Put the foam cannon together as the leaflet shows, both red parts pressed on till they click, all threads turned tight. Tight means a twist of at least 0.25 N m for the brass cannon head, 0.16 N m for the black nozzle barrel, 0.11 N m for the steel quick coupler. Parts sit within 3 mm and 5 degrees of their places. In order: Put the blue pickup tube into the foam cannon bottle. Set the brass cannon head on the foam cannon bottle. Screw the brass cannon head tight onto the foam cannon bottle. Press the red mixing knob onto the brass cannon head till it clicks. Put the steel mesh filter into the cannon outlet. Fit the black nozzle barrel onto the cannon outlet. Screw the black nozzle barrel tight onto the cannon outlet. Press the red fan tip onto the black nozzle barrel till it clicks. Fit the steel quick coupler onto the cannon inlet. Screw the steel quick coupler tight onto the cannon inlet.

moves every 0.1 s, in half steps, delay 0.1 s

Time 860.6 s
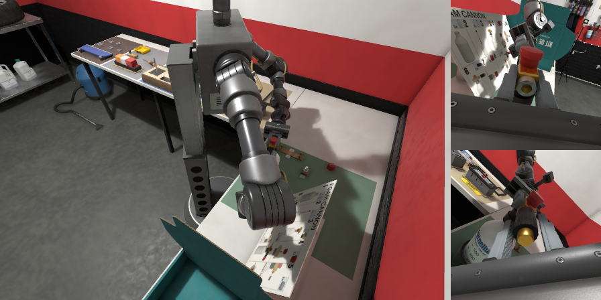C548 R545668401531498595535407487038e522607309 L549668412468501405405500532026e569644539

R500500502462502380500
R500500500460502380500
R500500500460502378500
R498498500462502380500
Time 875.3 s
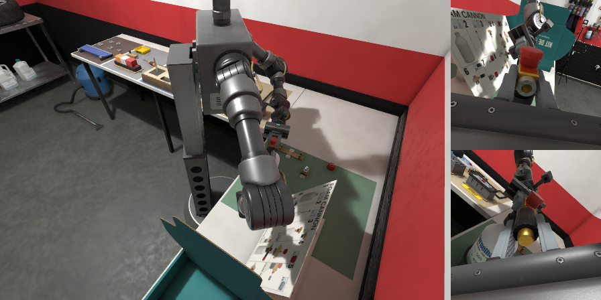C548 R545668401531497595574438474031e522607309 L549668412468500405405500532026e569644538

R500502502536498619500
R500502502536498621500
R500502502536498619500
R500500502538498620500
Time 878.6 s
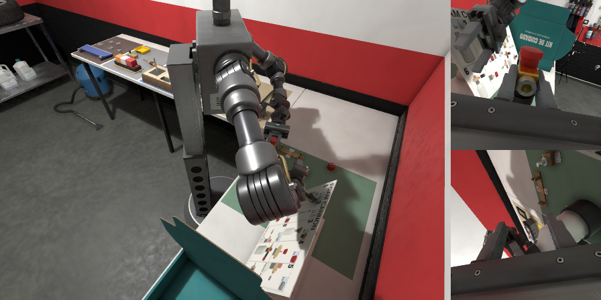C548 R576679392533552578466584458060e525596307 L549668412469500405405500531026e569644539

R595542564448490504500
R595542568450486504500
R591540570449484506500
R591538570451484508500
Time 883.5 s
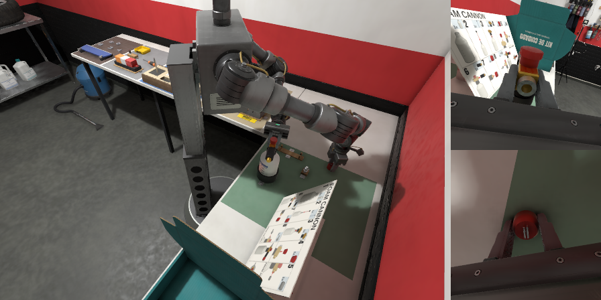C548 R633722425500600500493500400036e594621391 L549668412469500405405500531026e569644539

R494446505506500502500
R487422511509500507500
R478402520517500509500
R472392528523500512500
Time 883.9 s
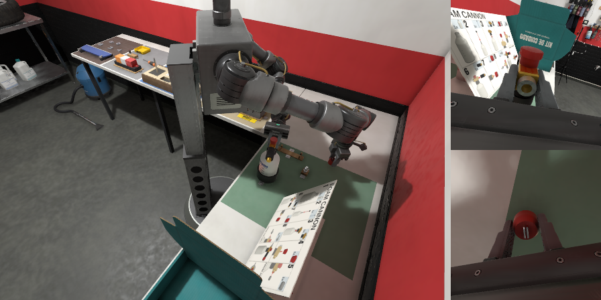C548 R632711426498600504493504400036e596615385 L549668412468500405405500532026e569644539

R467386529527500514500
R467384531527500516500e498448448
R467382533529500516500e498444452
R465382535529498516500e496442455
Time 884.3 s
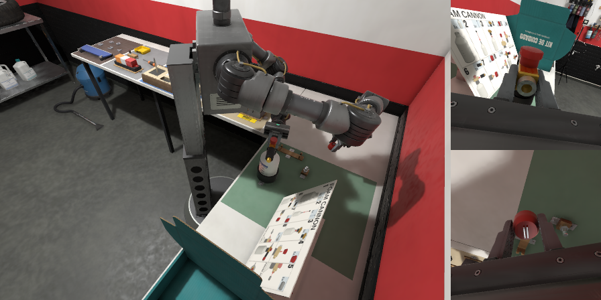C548 R625685433488596525492524403036e596602371 L549668412468500405405500532026e569644539

R465382533529500516500e493448457
R465382533529500514500e491458459
R467386531529500514500
R470398528525498514500
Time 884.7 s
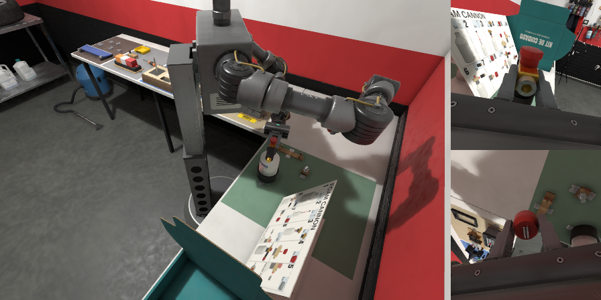C548 R619664439481589541489539409036e595595365 L549668412469500405405500531026e569644539

R478422522519500512500
R487450515513500507500
R493476509
hold
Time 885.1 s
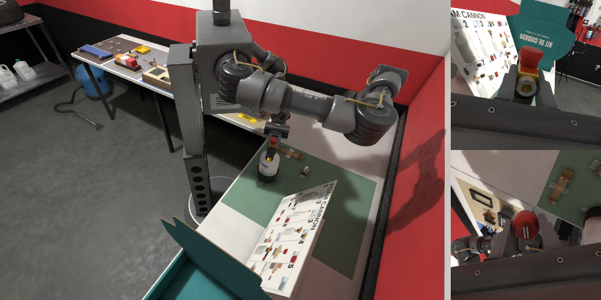C548 R615650442475582551487549414036e593592360 L549668412468500405405500532026e569644539

R498498502
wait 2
L500498502
B500500499
R500500498 L502498502 B499500498
R498500496 L504498504 B499500496
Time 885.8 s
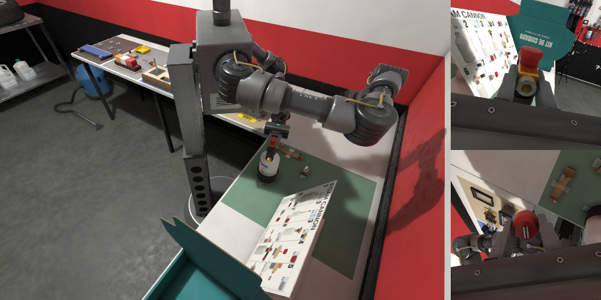C548 R615650442475582551486550414036e593591360 L549668412468500405405500532026e569644538

L504498504 B499500495
R496498496500502500500 L504498504500498500500 B498500494
R499500494 L508498505 B498500493
R499500494 L507498507500498500500 B497500492
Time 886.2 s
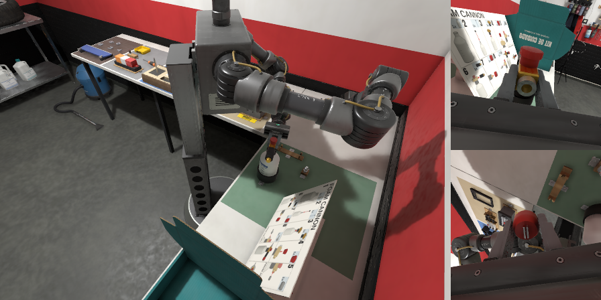C548 R614650439476582552484549415036e590592357 L549668412468501405405500532026e569644538

R498498496 L509498507500498500500 B497500491
R498498496500502500500 L511498507498496500500 B497500490
R498498496 L511498509 B497500488
R499500494 L513498509498496500500 B496500487
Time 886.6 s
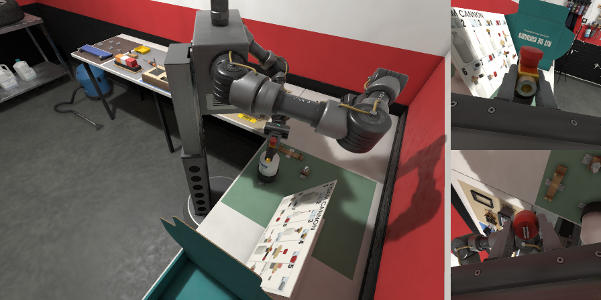C548 R612650435478582553481550415036e586592354 L548668412467501406406500533026e570643537

L515498511500496500500e503494510 B496500486
R496500496 L517498511500494500500e503494512 B496500486
R498500496500502500500 L517498513498494502500 B495500485
R498500496 L519498514498494502500 B494500484
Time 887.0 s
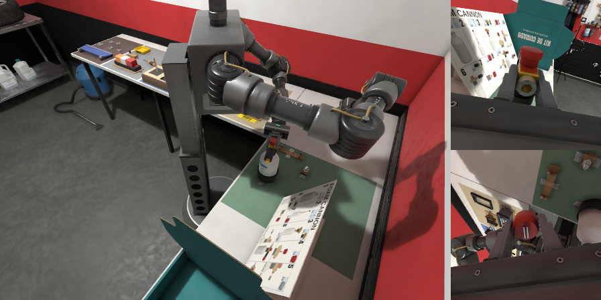C548 R608650428480582554477550416036e578592348 L548668411467501406406500533026e572642536

R496498496 L519498514498494500500 B495500482
R496498496 L519498514498494502500 B495500481
R499500494 L521498514498494502500 B494500481
R498500496 L523498516498492502500 B493500480
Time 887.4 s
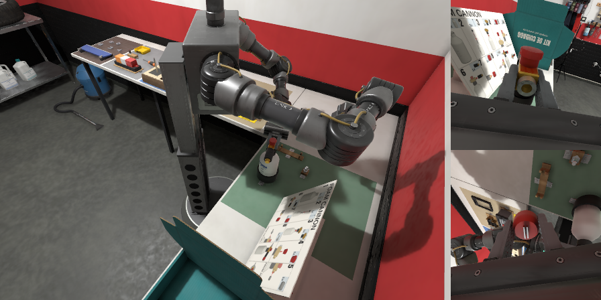C548 R604650421483582555472550418036e569592342 L548668411466502406406501534026e574642536

R496498496500502500500 L523498516498492502500 B494500479
L523500518496492502500 B494500479
R498498498 L525500518496492502500 B493500478
R500500498 L527500518496492504500 B493500478
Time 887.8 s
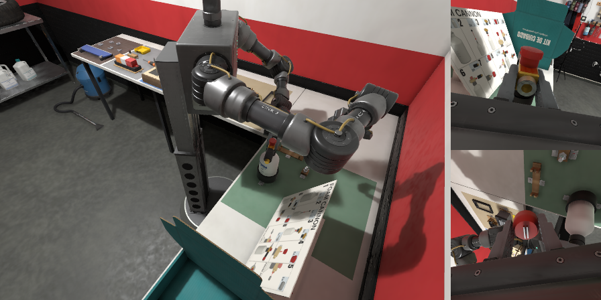C548 R599650414487582556467550419036e561592337 L548668411466502406406501534026e575641535

R498500496 L527500518498492502500 B493500477
L527500518498492502500 B493500477
R496500496 L528500520498490502500 B492500475
R496498496500502500500 L528500520498490504500 B492500474
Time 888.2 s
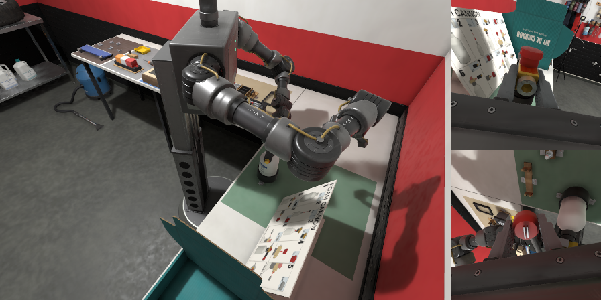C548 R592650405490582557462549422036e549592332 L548668410465502406406501535026e576641534

L526500520498490502500 B492500474
L528500522496490502500 B492500474
R498500498 L528500522496490504500 B493500475
L532500523496490504500 B492500474
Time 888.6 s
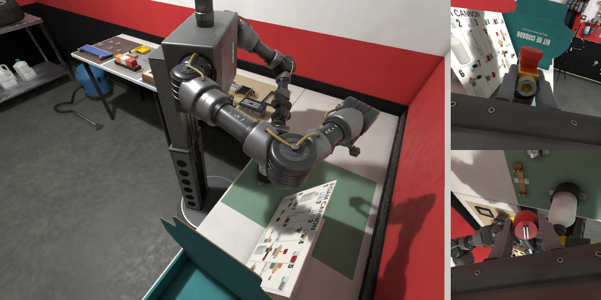C548 R583650396496582557455549426036e532592326 L547668410466502406406501534026e578640533

L532500523498490504500 B492500474
L530500523498490504500 B492500474
L530500523496490504500 B492500474
L530500523496490504500 B492500474
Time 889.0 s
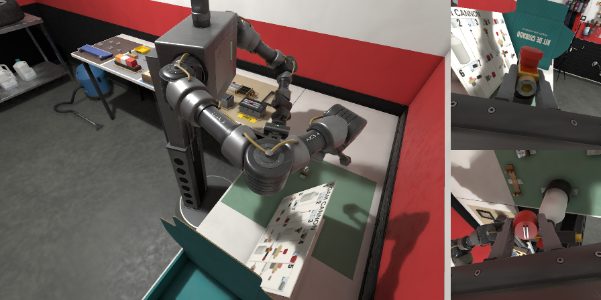C548 R575650389500582557450549429036e522592323 L547668410466503406406501534026e579640533

R498500500 L530500525496490504500e496498528 B492500473
R498500498 L530500523496490502500 B492500473
L530500523498490504500 B492500474
L530500523498490504500 B492500474
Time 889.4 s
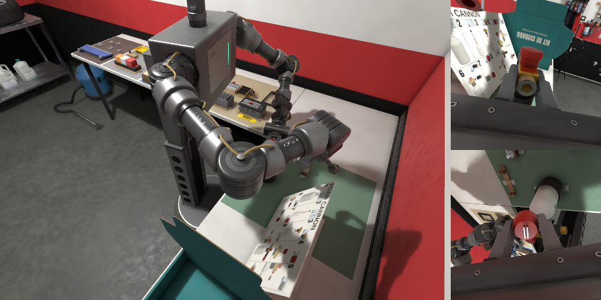C548 R565650381504582557444549433036e504592320 L547668410465502406406501535026e582638531

L530500525496490504500 B492500474
R500498502 L530502525496490504500 B492500474
L530502525496490504500 B492500475
L530502525498490504500 B492500475
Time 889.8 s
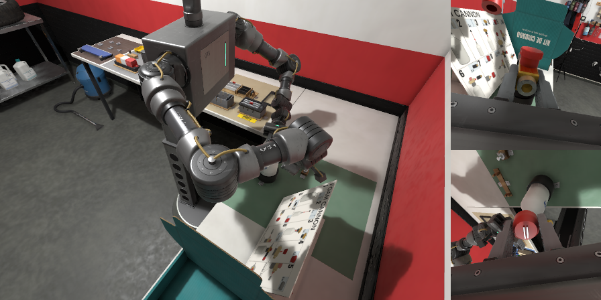C548 R555650376509582557439549438036e490592319 L547668410466502406406501534026e583637531

R500500500 L528500522498490504500 B493500476
L528500522498490504500 B493500476
R502500502 L528500522498490504500 B493500477
R502500502500498500500 L528502524498490504500 B493500477
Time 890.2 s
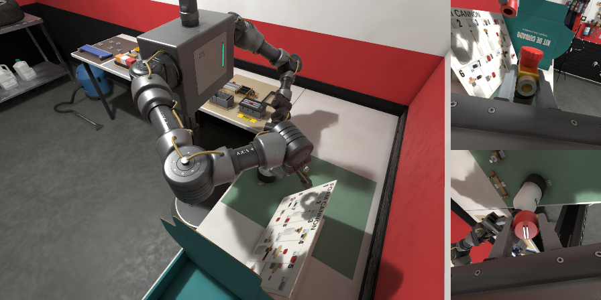C548 R546650371513582556435549442036e477592318 L547668410466502406406501534026e584636530

L526500524498490502500 B493500478
R500500502 L526500524498490502500 B493500479
R502500502 L526500522498492502500 B493500480
L524500522498492502500 B494500480
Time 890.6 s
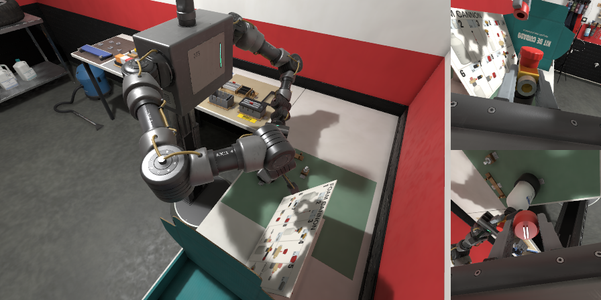C548 R539650368515582555433549445036e469592319 L547668410467501406406501533026e585636530

R502498502 L524500522500492502500 B494500481
R504498502 L524500520500492502500 B495500482
R504500504 L522500520500492502500 B495500483
R504500504500498500500 L522500520500492502500 B495500484
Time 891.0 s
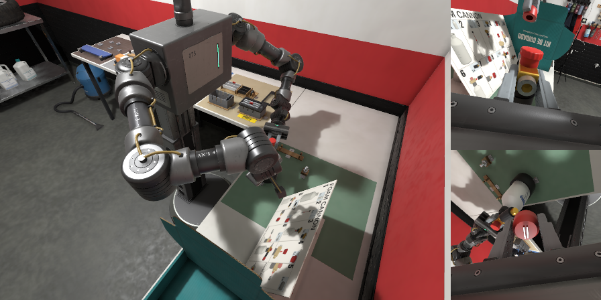C548 R531650365518582554429549449036e457592320 L547668411467501406406501533026e585635529

L520500520500494502500e503492518 B495500485
R502498502 L520500520502494502500e503490516 B495500485
R502498502 L519500518502494502500 B496500486
R502498504 L517500517502494500500 B496500488
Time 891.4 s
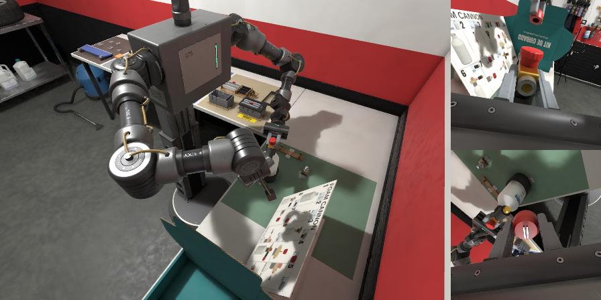C548 R526650363520582554428549452036e450592322 L548668411467499405405501533026e586634528

R504500504500498500500 L517500517502494500500 B496500489
R506500504 L517500517504494502500 B497500490
R504498504 L515500517504494502500 B497500491
R504498504 L513500515 B498500492
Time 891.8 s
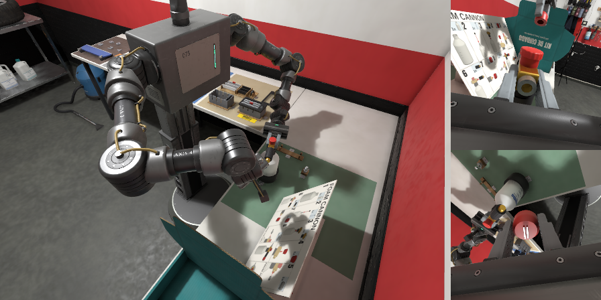C548 R522650362521582553427550453036e447592323 L548668412468499405405501532026e586634528

R504500504 L511500515504496500500 B498500493
R504500504500498500500 L509500513 B498500494
R504500504 L509500513506498499500 B498500496
R503498506 L507500513506498500500 B499500497
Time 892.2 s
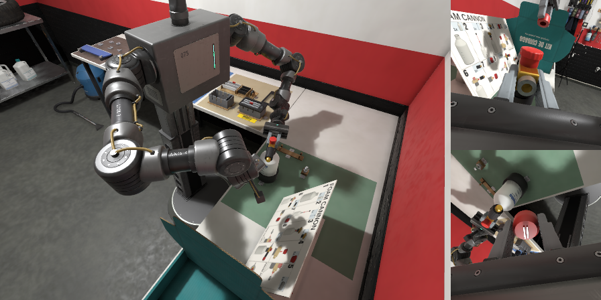C548 R520650362522582553426550454036e444592324 L548668412469498405405501531026e586633529

R503498506 L505500510 B499500498
R504498504 L503500508
R504500504500498500500 L503500508506498500500
hold
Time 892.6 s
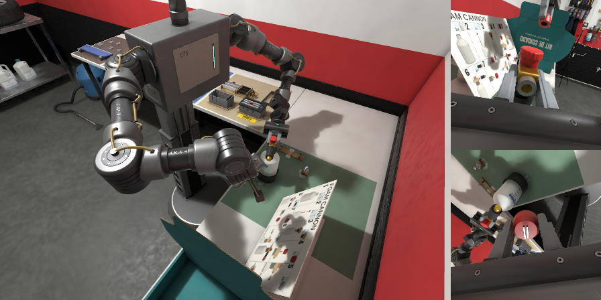C548 R521650363522582553426549454036e444592325 L549668414470498405405501530026e586633530

R502500504 L501502508
hold
R500498502
hold
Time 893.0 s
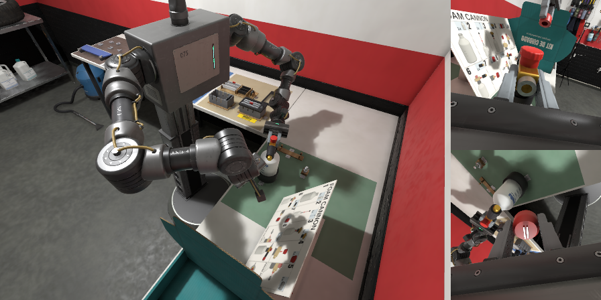C548 R521650363521582553426549454036e444592325 L549668414471498404404501529026e586633530

L498500504
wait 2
R504502504500494494500 L500500502500500500500
R509506507501486484500
R517512511500476470500 L500496500
R525518514501466458500 L498496498
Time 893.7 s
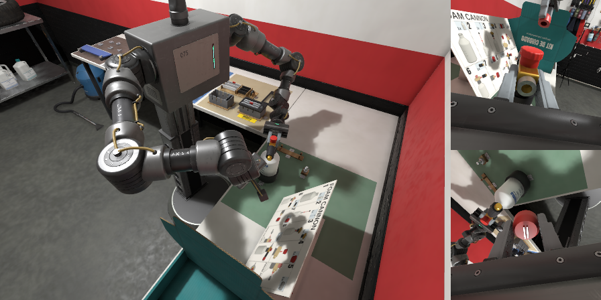C548 R523651364525579556436557448036e444594325 L549668414471498404404501529026e586633530

R531522517502458450500 L498496496502502500500
R533522517503456444500 L498498496
R535524517501454440500 L500498498500502500500
R533524517501456440500 L498498498
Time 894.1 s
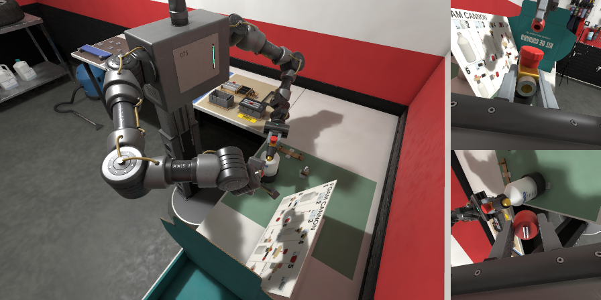C548 R530656367534567566480574435036e443601326 L549668413470499405405500530026e586633530

R531524515501456440500 L498498498500502500500
R529524514501456438500 L498498496
R525524514501458438500
R523522514503460438500 L498498496500500500500
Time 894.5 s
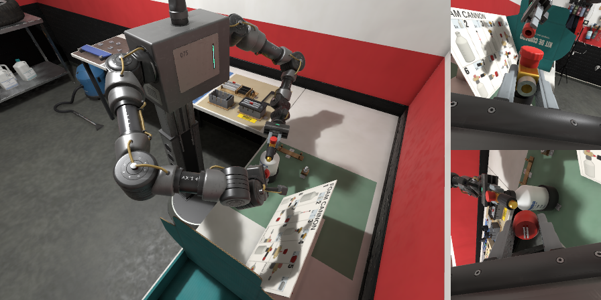C548 R536661370537551578531572438036e448607329 L549668413469500405405500531026e587632529

R517522513505462436500
R513520513505466434500
R507518513506468432500 L500498500
R503516512506472430500
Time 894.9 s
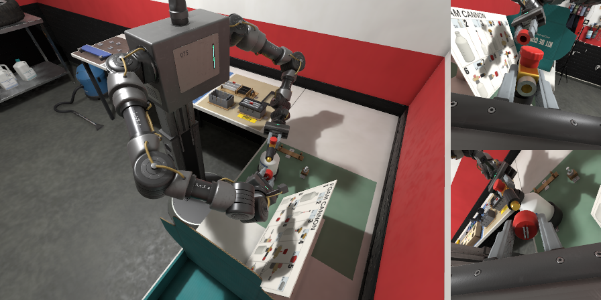C548 R539665373535531588573549453036e455612333 L549668412469500405405500531026e587632529

R499514516508476430500
R495512518510482431500
R492508519510488431500
R492508523507492436500
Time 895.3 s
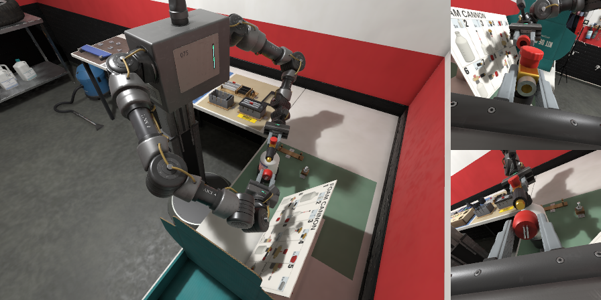C548 R538668376532509594594510467036e458620338 L549668412469500405405500531026e587632529

R497504532506496450500
R503502538505498466500
R507500535503500484500
R508498527
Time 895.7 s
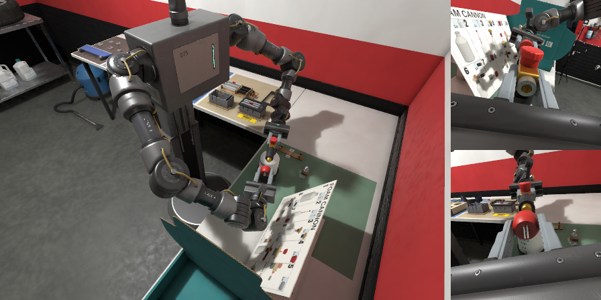C548 R538668382531498595594486469036e458626340 L549668412469500405405500531026e587632529

R503500514500500500500
R500500506
hold
hold
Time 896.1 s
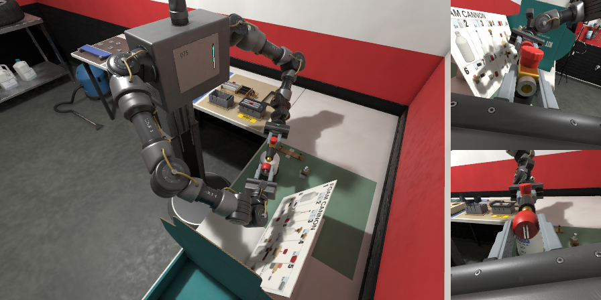C548 R539668385531498595594486469036e458627341 L549668412469500405405500531026e587632529

R502500504
R503500510
R507498517
R508496521500500498500
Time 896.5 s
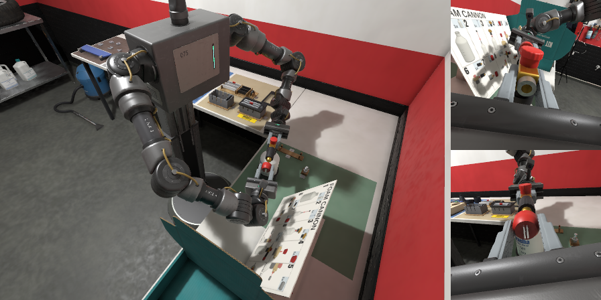C548 R540668386531498595594486469036e458627341 L549668412469500405405500531026e587632529

R508498523
R508498521
R506498519 L498498498
R505498514
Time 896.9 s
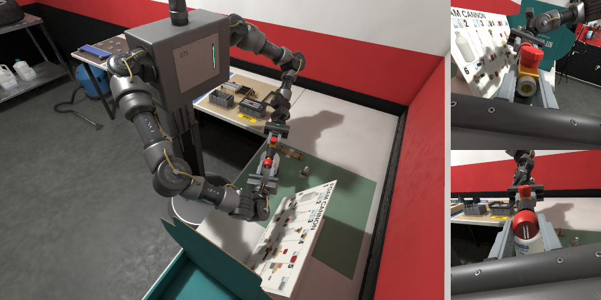C548 R542668390531498595594485469036e459628343 L549668412469500405405500531026e587632529

R501500510 L498498496
R501500508
hold
hold
R501500510 L497498494
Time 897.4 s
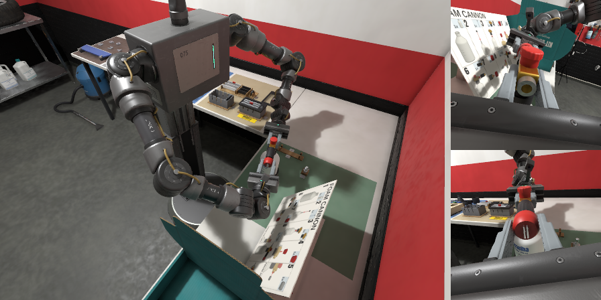C548 R542668391531498595594485469036e459628343 L549668412469500405405500531026e587632529

R503500514 L495498490
R504498520 L493498485
R506498525 L492498481
R508498529 L492498477
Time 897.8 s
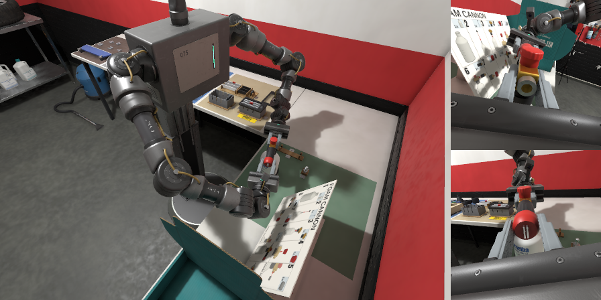C548 R542668392532498595594485468036e459628343 L549668412469500405405500531026e587632528

R507498533 L490498477
L492498479
hold
hold
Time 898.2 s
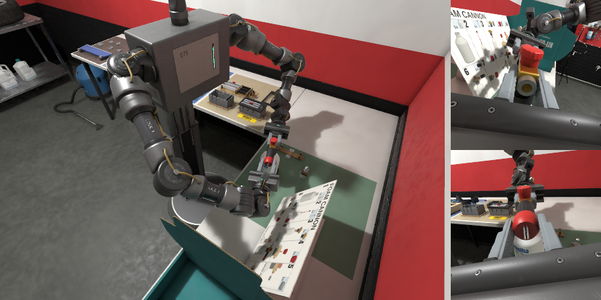C548 R542668393532499595594485468037e459629343 L549668412469500405405500531026e587633528

R504498520 L493498485
R503498514 L495498494
R500498506 L496498500
R498498500 L500498506
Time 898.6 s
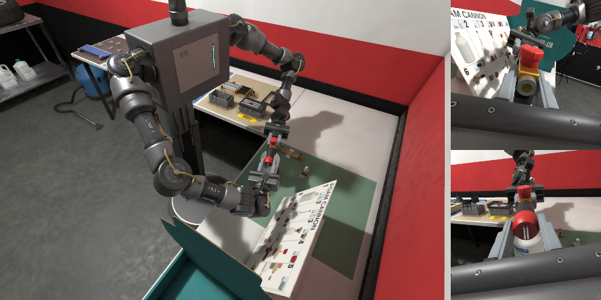C548 R543668393532498595594485469036e460629343 L549668412469500405405500531026e587633528

hold
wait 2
L498498500
L498498498500502500512
hold
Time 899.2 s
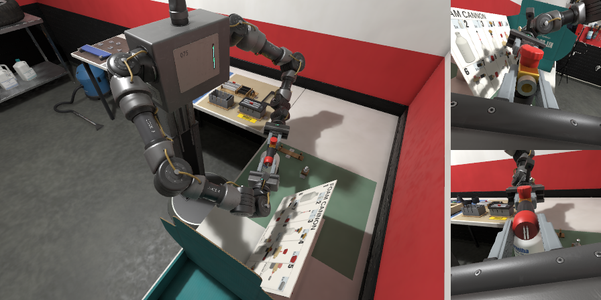C548 R542668393531498595594485469036e460629343 L549668412469500405405500531026e587633528

L498498500
R498498500
hold
L501500510
L506500521
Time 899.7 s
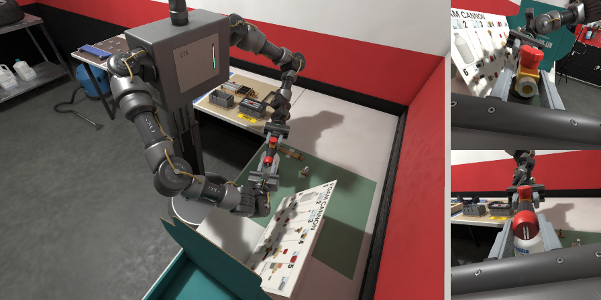C548 R542668393531498595594485469036e460629343 L549668412468500405405500532038e587633528

L513500541
L519502556502498500500
L533508561510496503500
L546516552520492506506
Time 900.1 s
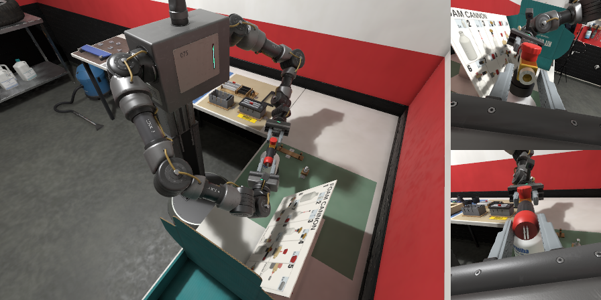C548 R542668393531498595594485469036e460629343 L551668419469501405405500531038e587630534

L563526533535484509500
L575536516549476512500
L580542503557470515500e522448502
L577546494561468519500e526454482
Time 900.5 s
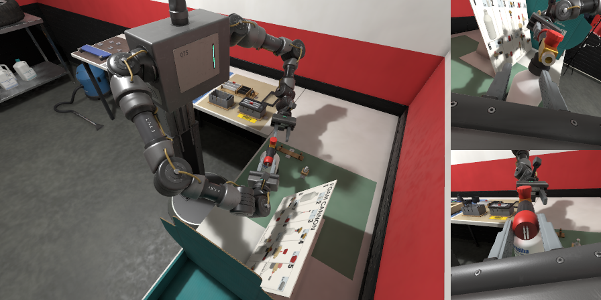C548 R542668393531498595594485469036e460628343 L563673426478520405403489520044e588621543

L569546488561466519500e527464464
L563544485559462519500e529470444
L558542483559460517500e532468424
L554540480559460519500e532468400
